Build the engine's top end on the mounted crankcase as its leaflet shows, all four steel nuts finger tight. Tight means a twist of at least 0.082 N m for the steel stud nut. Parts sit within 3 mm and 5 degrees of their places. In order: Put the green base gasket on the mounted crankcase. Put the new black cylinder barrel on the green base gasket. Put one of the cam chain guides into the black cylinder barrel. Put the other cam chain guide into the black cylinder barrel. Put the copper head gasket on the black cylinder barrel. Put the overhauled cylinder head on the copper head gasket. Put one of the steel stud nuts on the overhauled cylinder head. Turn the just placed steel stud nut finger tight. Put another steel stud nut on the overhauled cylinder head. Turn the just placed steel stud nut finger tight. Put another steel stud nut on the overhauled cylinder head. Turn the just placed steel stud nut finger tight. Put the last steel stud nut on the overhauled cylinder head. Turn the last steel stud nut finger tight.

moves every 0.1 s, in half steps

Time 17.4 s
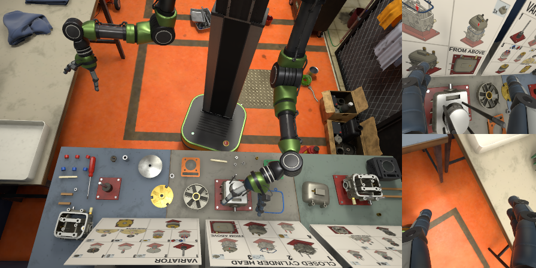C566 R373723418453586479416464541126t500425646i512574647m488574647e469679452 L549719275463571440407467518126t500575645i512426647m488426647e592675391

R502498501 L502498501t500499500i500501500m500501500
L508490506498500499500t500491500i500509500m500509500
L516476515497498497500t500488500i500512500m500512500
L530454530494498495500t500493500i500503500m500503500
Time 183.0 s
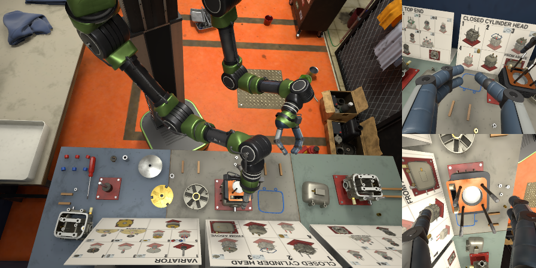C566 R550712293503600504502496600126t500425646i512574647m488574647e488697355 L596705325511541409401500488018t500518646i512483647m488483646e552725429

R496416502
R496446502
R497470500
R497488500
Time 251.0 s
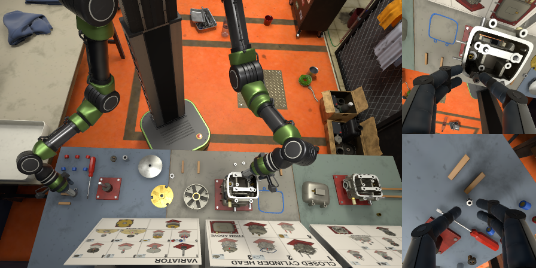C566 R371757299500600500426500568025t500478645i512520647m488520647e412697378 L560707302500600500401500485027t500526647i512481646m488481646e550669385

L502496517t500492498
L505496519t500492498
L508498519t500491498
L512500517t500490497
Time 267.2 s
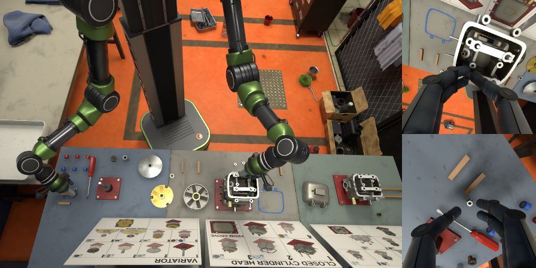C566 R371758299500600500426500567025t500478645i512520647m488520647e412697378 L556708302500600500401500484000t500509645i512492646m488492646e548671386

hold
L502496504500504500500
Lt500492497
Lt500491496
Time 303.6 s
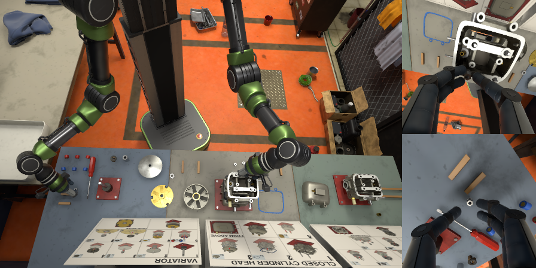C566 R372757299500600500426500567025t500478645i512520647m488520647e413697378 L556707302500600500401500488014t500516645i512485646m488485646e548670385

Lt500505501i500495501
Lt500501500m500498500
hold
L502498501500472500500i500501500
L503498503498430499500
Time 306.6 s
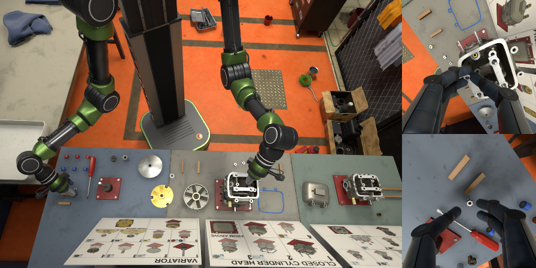C566 R371757299500600500426500567025t500478645i512520647m488520647e412697378 L557708302501600501437501423000t500510645i512494645m488492646e544679394

L501496506500632503500t500490496i500506498m500506498
L502496507500622503500
L502496507500584503500
L503496505500544503500
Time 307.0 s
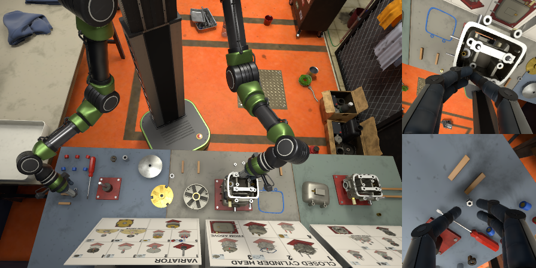C566 R371757299500600500426500567025t500478645i512520647m488520647e412697378 L556708302501600500402501482000t500510645i512497645m488492646e548671386

hold
hold
hold
L502498504
hold
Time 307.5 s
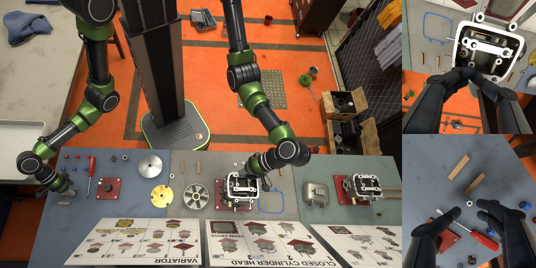C566 R371757299500600500426500567025t500478645i512520647m488520647e413697378 L556707302500600500401500489000t500509645i512500644m488493646e548670385

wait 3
Lt500492497i500499500m500504498
Lt500499498i500493501m500499499
Lt500507500i500486502m500492500
Lt500510501i500483503m500490501
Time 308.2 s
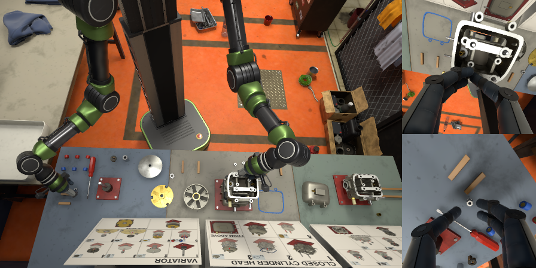C566 R371757299500600500426500567025t500478645i512520647m488520647e413697378 L555707302500600500401500489000t500510644i512498643m488491645e548670385

Lt500510502i500482505m500490502
Lt500505501i500482505m500492501
Li500490502m500497500
Li500499500m500500499
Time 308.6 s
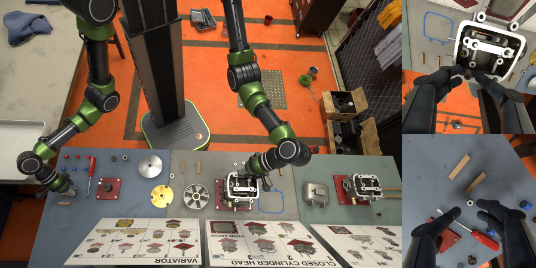C566 R372757299500600500426500567025t500478645i512520647m488520647e413697378 L556708302500600500401500488021t500519646i512479647m488481647e548670385

L499498502498480499500i500503499m500501500
L502498501498438499500
L504498501500400500500
L506498502500378500500m500501500
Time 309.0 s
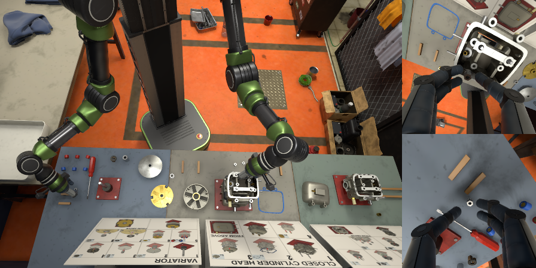C566 R371757299500600500426500567025t500478645i512520647m488520647e412697378 L556708302501600501408501460020t500519646i512482646m488482646e547674389

L504498501500372500500i500501500
L502498501498370499500
L500498500497388500500
L500498500496430499500
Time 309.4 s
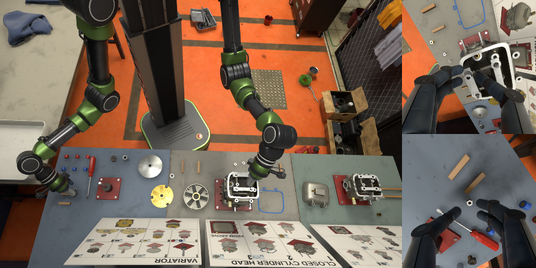C566 R371757299500600500426500567025t500478645i512520647m488520647e412697378 L557707302500600501460501408019t500519646i512482646m488482646e543681396

L502498501497468500500
hold
hold
hold
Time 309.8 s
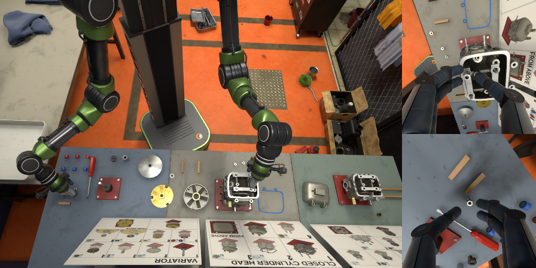C566 R371757299500600500426500567025t500478645i512520647m488520647e412697378 L557707302500600500474500403019t500519646i512482646m488482646e541682397

L497500510500532500500t500501500i500499500m500499500
L493502515500560500500
L494500513500556500500
hold
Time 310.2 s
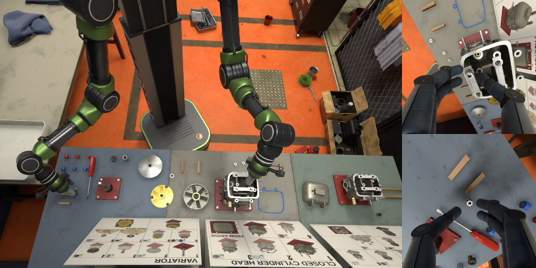C566 R371757299500600500426500567025t500478645i512520647m488520647e412697378 L556708303500600500451500413021t500520646i512482646m488482646e543681397

L499498504
hold
hold
hold
Lt500496500i500504500m500504500
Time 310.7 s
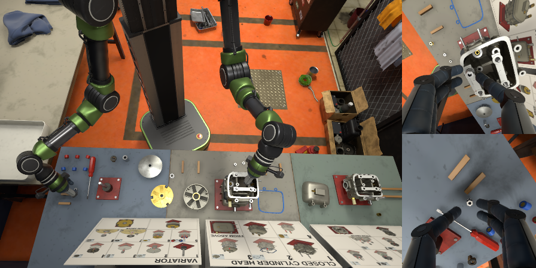C566 R371757299500600500426500567025t500478645i512520647m488520647e412697378 L556708303500600500448500415021t500520646i512482646m488482646e543681396

Lt500495500i500505500m500505500
Lt500495500
Lt500495500i500505500m500505500
Lt500495500i500505500m500505500
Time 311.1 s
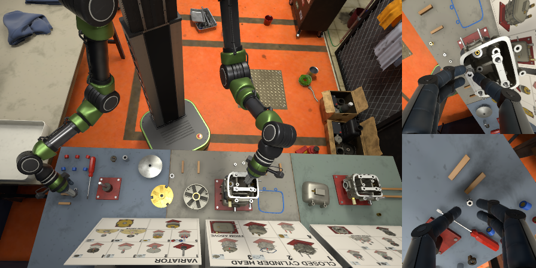C566 R371757299500600500426500567025t500478645i512520647m488520647e412697378 L556708303500600500448500415009t500514646i512487647m488487647e543681396

Lt500499500i500505500m500505500
Li500505500m500505500
Li500501500m500505500
Li500500499m500505500
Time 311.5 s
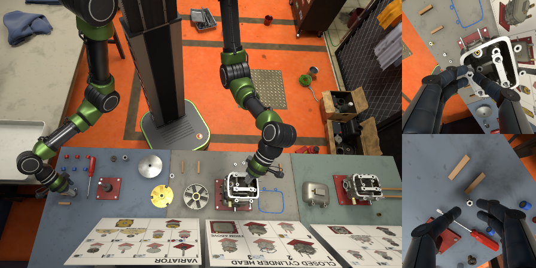C566 R371757299500600500426500567025t500478645i512520647m488520647e412697378 L556708303500600500448500415006t500514646i512490647m488493647e543681396

Lt500493497i500505498m500503498
Lt500487495i500509497m500505497
Lt500490496i500507497m500503497
Lt500494497m500501499
Lt500493497i500509496
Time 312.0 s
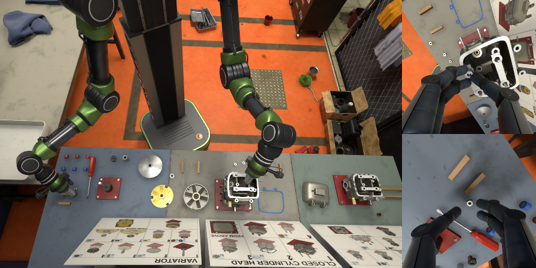C566 R371757299500600500426500567025t500478645i512520647m488520647e412697378 L556708303500600501448500415000t500511645i512490647m488498644e543681396

Lt500491496i500510496m500501500
Lt500489495i500511495m500502499
Lt500488495i500512495m500504499
L502498504500508500500t500487494i500514494m500504498
L503496505500522500500
L503496505500536500500
L505496507499542502500
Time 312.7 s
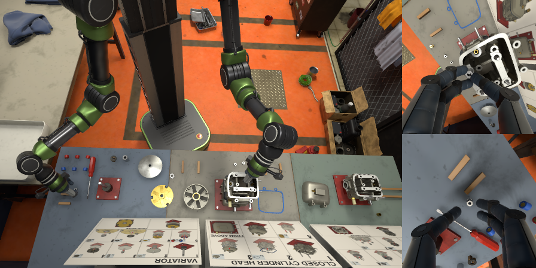C566 R371757299500600500426500567025t500478645i512520647m488520647e412697378 L556708303500600501441501419000t500511645i512489647m488501643e544680395

L503496505497536500500
hold
L503498505500510500500
hold
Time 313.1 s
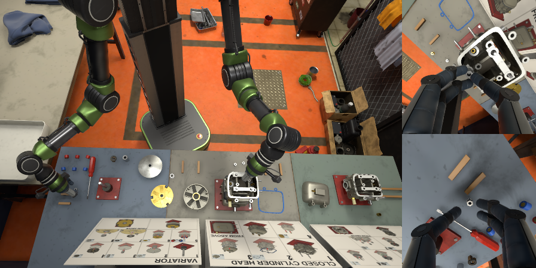C566 R371757299500600500426500567025t500478645i512520647m488520647e413697378 L556708303500600500427500431000t500511645i512489647m488501642e545679394

hold
hold
L505498504499502502500t500483492i500517492m500504498
L505498504500506500500i500518492m500505498
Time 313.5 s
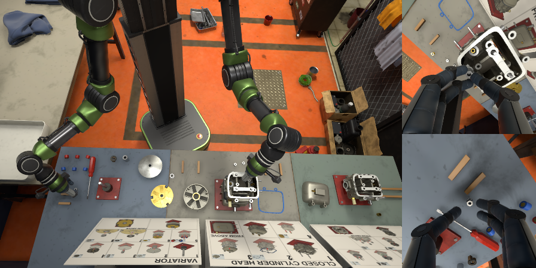C566 R371757299500600500426500567025t500478645i512520647m488520647e413697378 L556708303500600500427500432000t500511645i512489647m488501642e545679394

L506498505500508500500
L506498505500508500500m500504498
hold
hold
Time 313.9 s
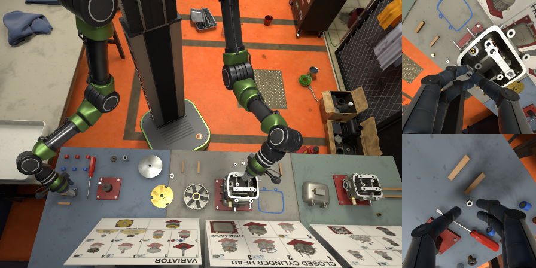C566 R371757299500600500426500567025t500478645i512520647m488520647e413697378 L556708303500600501424501435000t500511645i512489647m488503642e545678394

hold
Lt500477488i500522489m500507496
Lt500476487i500523488m500508495
Li500524488
L503498505500498500500
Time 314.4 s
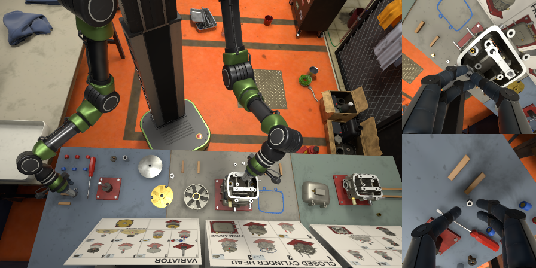C566 R371757299500600500426500567025t500478645i512520647m488520647e413697378 L556708303500600501424501435000t500511644i512490647m488504641e545678393

hold
hold
hold
hold
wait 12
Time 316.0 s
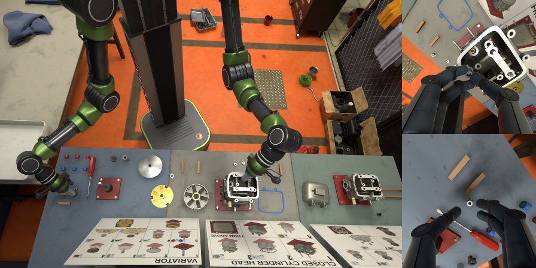C566 R371757299500600500426500567025t500478645i512520647m488520647e413697378 L556708303500600501425501434000t500511644i512489647m488504641e545678394

hold
hold
L502498504
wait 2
Li500525487
Lt500486493i500516493m500504498
Lt500498499i500503499m500501500
Lt500501500i500499500m500499500
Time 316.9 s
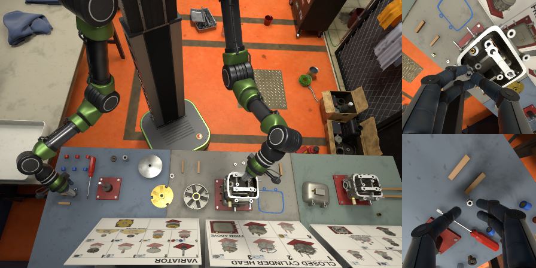C566 R371757299500600500426500567025t500478645i512520647m488520647e413697378 L556708303500600501425501434000t500512645i512489647m488504642e545678393

Lt500502500i500497500m500497500
Lt500503500i500496500m500496500
Lt500505500i500494500m500490502
Lt500507500m500486503
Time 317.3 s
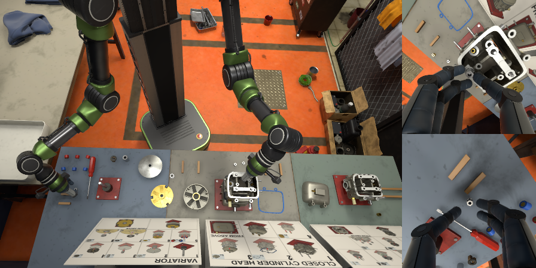C566 R371757299500600500426500567025t500478645i512520647m488520647e413697378 L556708303500600501425501434006t500515645i512485647m488499642e545678393

Lt500504501m500486504
Lt500501500m500489503
Lt500499500i500500499m500493502
L500498503500484500500t500499500
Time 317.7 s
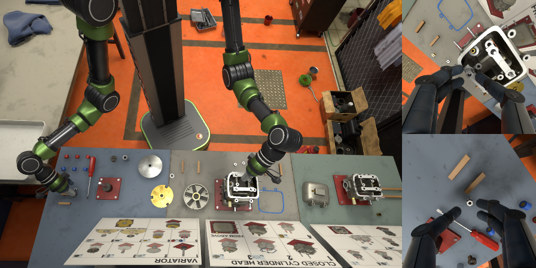C566 R371757299500600500426500567025t500478645i512520647m488520647e412697378 L556708303500600501425501434018t500519645i512482647m488484646e545678393

L500498503498444499500m500498501
L499498502498420499500
L499498502497436500500
hold
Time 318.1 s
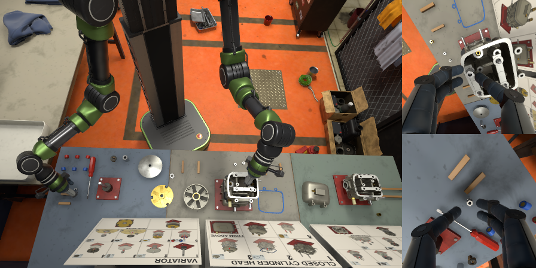C566 R371757299500600500426500567025t500478645i512520647m488520647e412697378 L556708303500600500454500411019t500519645i512482646m488483647e543681397

L502498501
L502500501500498500500
hold
hold
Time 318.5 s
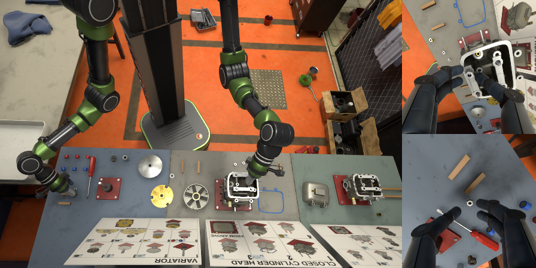C566 R371757299500600500426500567025t500478645i512520647m488520647e412697378 L556708303500600500456500410019t500519645i512482646m488483647e542682397

Lt500498500i500502500m500503500
Lt500495500i500504500m500505500
L502498504m500505500
Lt500495500i500504500m500505500
Lt500498500i500504500m500505500
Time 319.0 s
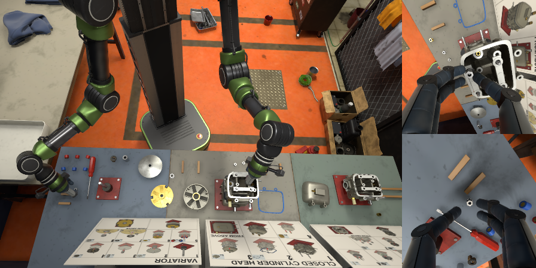C566 R371757299500600500426500567025t500478645i512520647m488520647e412697378 L556708303500600500456500410010t500514646i512486646m488488647e542682397

Lt500501500i500504500m500505500
Lt500501500i500504500m500505500
Li500504500m500505500
Li500505500
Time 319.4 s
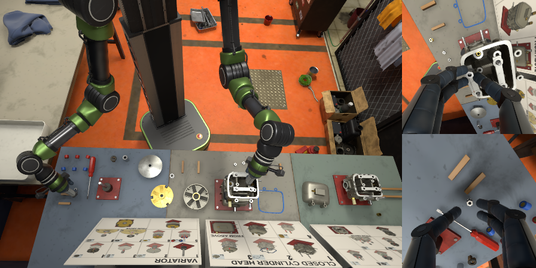C566 R371757299500600500426500567025t500478645i512520647m488520647e412697378 L556708303500600500456500410006t500515646i512490647m488493647e542682397

L500498503t500496498i500502499m500502498
Lt500485494i500509496m500509495
Lt500476488i500516492m500515492
Lt500477488i500517491m500515492
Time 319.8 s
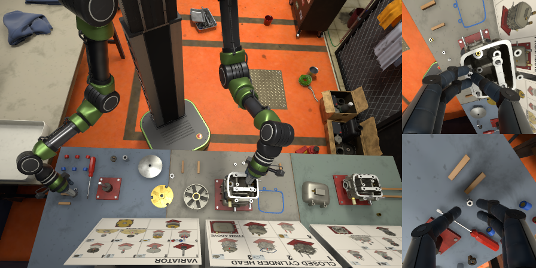C566 R371757299500600500426500567025t500478645i512520647m488520647e412697378 L556708303500600500455500410000t500510644i512492646m488501643e542682397

L503498505500516500500t500478487i500519489m500512493
L504498508500534500500t500479488i500520489
L505498507500550500500i500522489
L505498507500554500500t500478488
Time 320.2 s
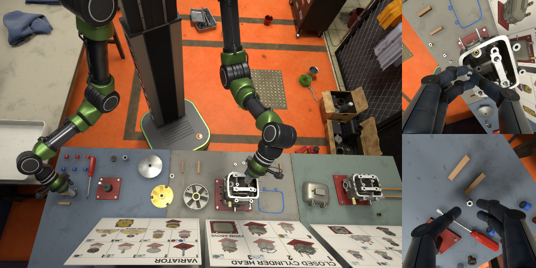C566 R371757299500600500426500567025t500478645i512520647m488520647e412697378 L556708303500600500442501419000t500510644i512490646m488505642e543681396

L505498507500542500500m500509495
L505498507499524502500
hold
hold
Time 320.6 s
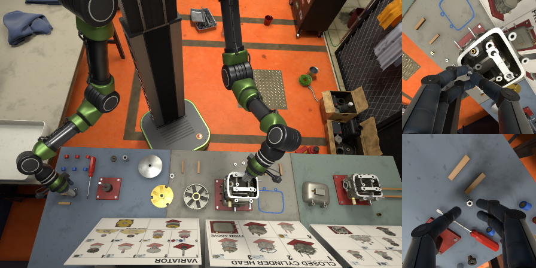C566 R371757299500600500426500567025t500478645i512520647m488520647e413697378 L556708303500600500428500431000t500510644i512490646m488505642e545679394

hold
L505498507500528500500
L508498506500550500500
L508498506500548500500
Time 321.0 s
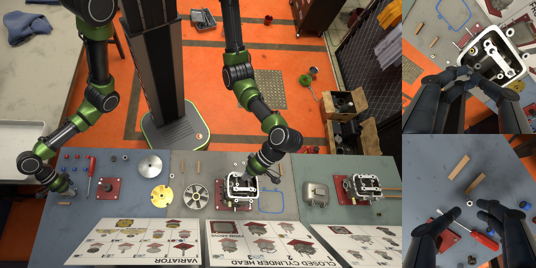C566 R371757299500600500426500567025t500478645i512520647m488520647e413697378 L556708303500600500420500440000t500510644i512490646m488505642e546678393

L506498505
hold
hold
hold
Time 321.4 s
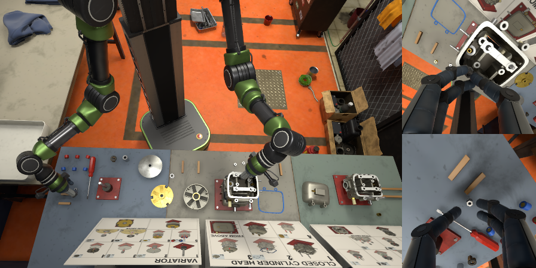C566 R371757299500600500426500567025t500478645i512520647m488520647e413697378 L556708303500600500413500450000t500510644i512490646m488505642e546676391

L506498505500514500500
L506498505500526500500
L506498505500524500500
hold
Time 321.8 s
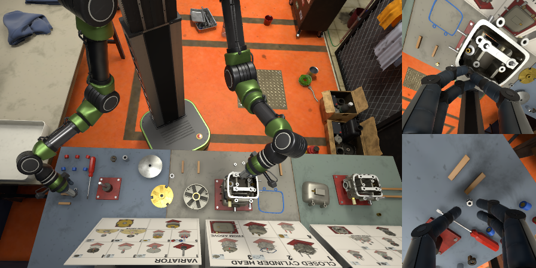C566 R371757299500600500426500567025t500478645i512520647m488520647e413697378 L556708303500600500409500458000t500510644i512490646m488505642e547675390

hold
hold
L506498505500518500500
L508498506500532500500
